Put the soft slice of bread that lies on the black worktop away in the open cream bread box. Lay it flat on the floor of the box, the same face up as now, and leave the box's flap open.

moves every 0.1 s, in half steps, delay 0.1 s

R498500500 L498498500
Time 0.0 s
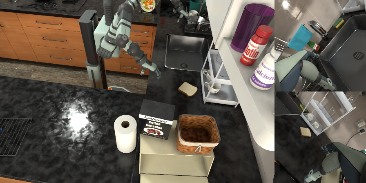C549 R523696454500600501599500486081t513490603i518589604m503590605r489590602e484629513 L600708633499600500401499514081t513510603i518411604m503411605r489410602e511653658

Rt500499500i500502500
Rt500493497i500508496m500505498r500502499
Rt499487493i500516491m500512493r500508496
Rt500482488i500517489m500514491r500512493
Rt499485489i500515489m500514490r500518487
Rt501491493i500511491m500511492
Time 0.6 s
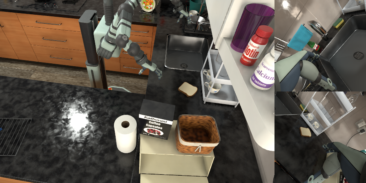C549 R523696454500600501599500486081t512477596i518602598m503601598r489599597e484630513 L600708633499600500401499514081t513510603i518411604m503411605r489410602e511653658

Ri500508492m500507494
Rt501498497r500504497
Rt500499498i500504495
Ri500500498
R492500495502504496500i500499500
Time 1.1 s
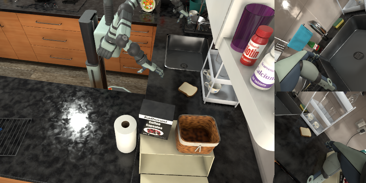C549 R523696454500600501599500486081t513469589i518612589m503610591r489611588e484630513 L600708633499600500401499514081t513510603i518411604m503411605r489410602e511653658

R483504487503512490500
R475510478507520486500 L496498498
R470512472509526481500
R466514468511528477500
R466514468511528477500
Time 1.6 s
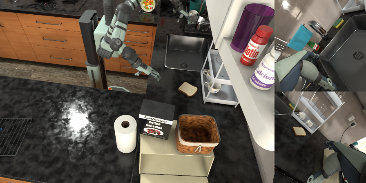C549 R518698449513599505595489470081t513469589i518610590m503610591r489611588e481628510 L600708633499600500401499514081t513510603i518411604m503411605r489410602e511653658

R466516468511528479500
R466516470509530479500
R466514470509530477500
R466514470511530477500
R466516470511528477500
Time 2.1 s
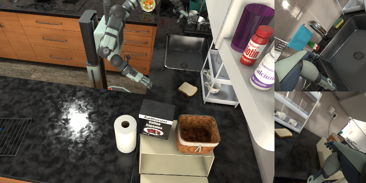C549 R510702441535593508579475444081t513469589i518610590m503610591r489611588e474626500 L600708633499600500401499514081t513510603i518411604m503411605r489410602e511653658

R464516470511528477500
R466516470511530479500e477506459
R466516470509530479500e479508459
R468516472509528477500e477510457
R468516474511528477500e489516453
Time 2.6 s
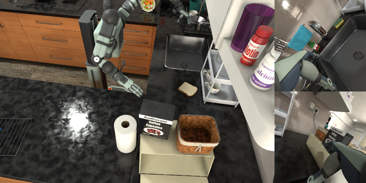C549 R502706432555583504554468422081t513469589i518610590m503610591r489611588e466627489 L600708633499600500401499514081t513510603i518411604m503411605r489410602e511653658

R466516472511530477500e495518454
R468516472509530479500e483516455
R468516472509528477500e471516458
R466514472511528477500e469518460
R466514472511530477500
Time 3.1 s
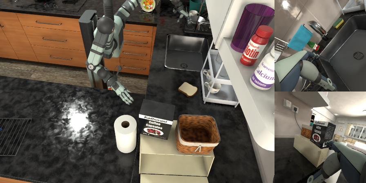C549 R494710424571570493524467409081t513469589i518610590m503610591r489611588e460631476 L600708633499600500401499514081t513510603i518411604m503411605r489410602e511653658

R468516474511530479500
R468516474511530477500
R470516474509528477500
R470516472509528477500
R468516472511530479500
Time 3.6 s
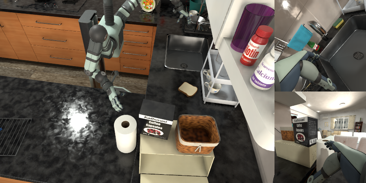C549 R486714416580556479491475404081t513469589i518610590m503610591r489611588e452637467 L600708633499600500401499514081t513510603i518411604m503411605r489410602e511653658

R472516466511530479500e504526474
R475516459509530477500e510524473
R481520447509530477500e537524476
R486522435511528479500e575526485
R491522428509526481500e598526494
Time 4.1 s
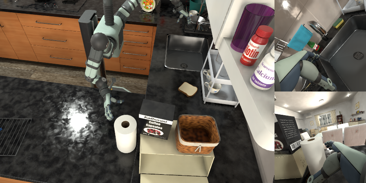C549 R479719404582542460461489409081t513469589i518610590m503610591r489611588e454644459 L600708633499600500401499514081t513510603i518411604m503411605r489410602e511653658

R498518432507524484500e580518505
R499514446505518488500e545506509
R496506462503512492500e518500507
R495502480502508496500
R496500494502504498500
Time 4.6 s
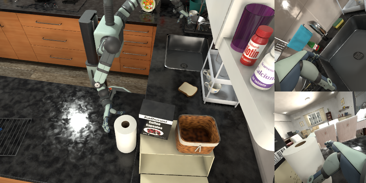C549 R479723388579534449446499416081t513469589i518610590m503610591r489611588e469648459 L600708633499600500401499514081t513510603i518411604m503411605r489410602e511653658

hold
hold
hold
hold
R496498502
R494498502
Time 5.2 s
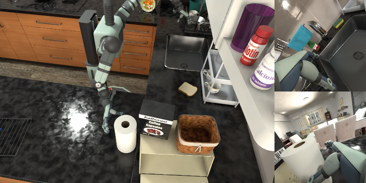C549 R479723388579534449445500416081t513469589i518610590m503610591r489611588e470648459 L600708633499600500401499514081t513510603i518411604m503411605r489410602e511653658

R494498502
hold
hold
R500498502
R508498494
R517498485
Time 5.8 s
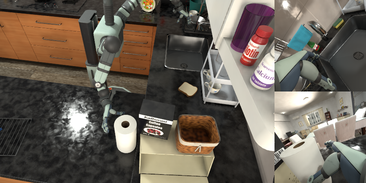C549 R479723388579534449445500416081t513469589i518610590m503610591r489611588e469647459 L600708633499600500401499514081t513510603i518411604m503411605r489410602e511653658

R527498478
R530498474
R525498476
R517498485e514504503
R508498494
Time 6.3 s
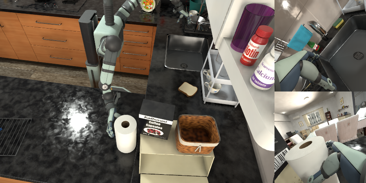C549 R486723382579534449446500416081t513469589i518610590m503610591r489611588e470647460 L600708633499600500401499514081t513510603i518411604m503411605r489410602e511653658

hold
hold
Rt500502501i500498501m500499501r500498502
Rt500505504i500495504m500495504r500494505
Rt500508507i500492507m500492507r500491507
R498498502498500500500t500510508i500490508m500489508r500489508
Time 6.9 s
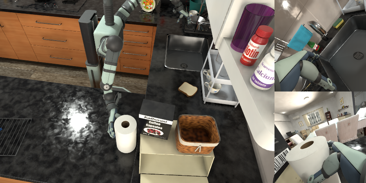C549 R487723381579534449445500416081t513471591i517607592m503608593r489608591e472647461 L600708633499600500401499514081t513510603i518411604m503411605r489410602e511653658

Rt500508506i500489508m500489508r500489507
Rt500506504i500488507m500488507r500488507
Rt500497499i500501499m500489506r500493504
Rt500498497i500498500m500501498r500498501
Rt500498498i500499500m500505497
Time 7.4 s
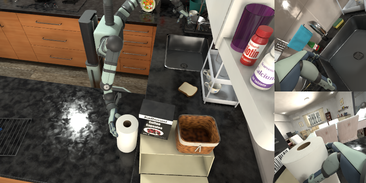C549 R486723381579534449445500416081t513478597i518597600m503593604r489593601e472647460 L600708633499600500401499514081t513510603i518411604m503411605r489410602e511653658

R498498500t500504502i500492504m500500499r500499501
R496496500t500504503i500493504m500496502r500496502
R496492500t500506503i500494503
R498488502t500507503i500493503m500496502r500496501
R498484502t500509503i500491504m500495502r500496500
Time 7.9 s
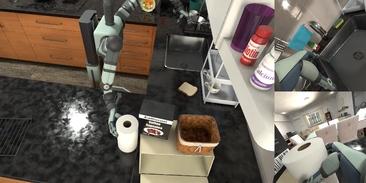C549 R486722381579534449446500416081t512481599i518593602m503593603r489590602e472647461 L600708633499600500401499514081t513510603i518411604m503411605r489410602e511653658

R498482502t501509503i500490504m500494502r500497501
R498486502500500500500t500511503i500488504m500493502r500497501
Rt500511503i500487504r500496501
Rt500512503i500487504m501492501
hold
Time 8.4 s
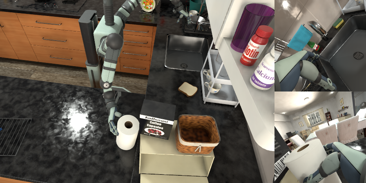C549 R486720381579534449445500416081t512485601i517591604m503590605r489588602e472645462 L600708633499600500401499514081t513510603i518411604m503411605r489410602e511653658

Rt500513503i500487504r501496501
hold
Rt500514503i500487503m500493501r500496501
R500498502t500516503i499487503
Rt501519504i499485503m500491501
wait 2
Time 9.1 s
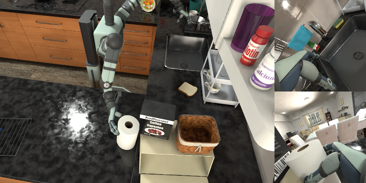C549 R487720381579534449445500416081t512488602i517587605m503586605r489585603e472645463 L600708633499600500401499514081t513510603i518411604m503411605r489410602e511653658

R486498501500502500500t501517503i500488502m500494500
R470498500t501515503i500489502
R454498497500504500500t500513502i500491502m500495500
R442498496500506500500t500510502i500492502m500496500
R434498496500506498500t500507501i500493502
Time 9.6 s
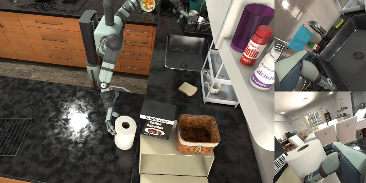C549 R481720380578535447444500417081t513489602i517586605m503585605r489584603e471646461 L600708633499600500401499514081t513510603i518411604m503411605r489410602e511653658

R430498496500506498500t500506501
R430498494500506500500t500505501i500493502
R432500494500508500500e491518481
R432500496498508500500t499507501i500492502e507528478
R432498496498506500500e503530478
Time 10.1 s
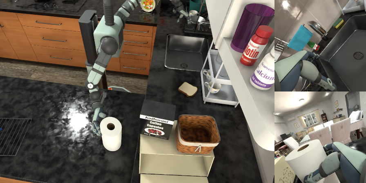C549 R463720379574534443439500421081t513488602i517587605m503585605r489584603e466650456 L600708633499600500401499514081t513510603i518411604m503411605r489410602e511653658

R430498494500506500500e487526479
R430498494500508500500
R430498496498508500500
R432500496498506498500
R438502496500506500500
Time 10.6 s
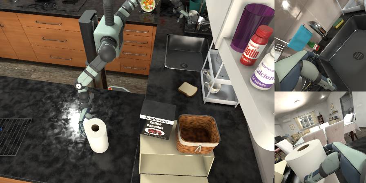C549 R445720377570534438434500425081t513489602i517587605m503585605r489584603e462656451 L600708633499600500401499514081t513510603i518411604m503411605r489410602e511653658

R446504497500506500500
R454504499
R462504498500502500500
R468506500500502500500t499508502i501491502m500495501r500501499
R474506500
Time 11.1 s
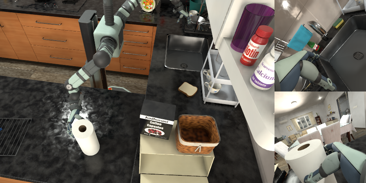C549 R431722375568534435431500427081t513489602i517587605m503585605r489583603e456662446 L600708633499600500401499514081t513510603i518411604m503411605r489410602e511653658

R484504501500502500500
Rt497508502i500493502m500497501r500499500
Rt496507501i500495501m500498500
R498502500t495506501i500495501m500499500
R500502500t496504501i500496501
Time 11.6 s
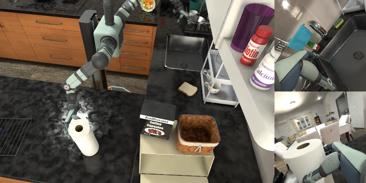C549 R428722375568534435430500428081t515488602i518586605m503584606r489583603e454664445 L600708633499600500401499514081t513510603i518411604m503411605r489410602e511653658

R506502500t499501500i500498500m500499500r500501500
R512502499t501500500i500499500m500499500
Rt501500500i500501500m500500501
Rm500501500r500502500
Rt499500499i500501500
